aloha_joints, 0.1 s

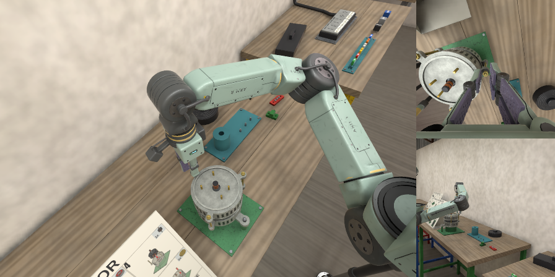R joints 27 109 -67 104 -65 106 -1, 606 216 188, 0 1 -100, 100 -8 0, 16. Torso joints 618. Base. Camera 311 326 700, 53 -31 -79, -61 -79 -10
[0.469, 1.906, -1.168, 1.809, -1.135, 1.845, -0.014, 0.13, 0.618, 0.000, 0.000, 0.000]

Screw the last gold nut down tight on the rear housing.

[0.461, 1.898, -1.165, 1.806, -1.141, 1.859, -0.541, 0.13, 0.617, 0.000, 0.000, 0.000]
